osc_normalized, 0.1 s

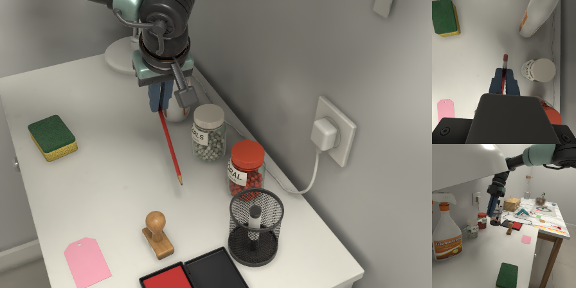R 506 -234 162, 31 26 -91, 64 -77 0, 6. Camera -54 -517 643, 70 23 -68, 32 -95 1

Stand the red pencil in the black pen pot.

[-0.027, -0.071, 0.067, 0.060, -0.065, -0.068, 1.00]
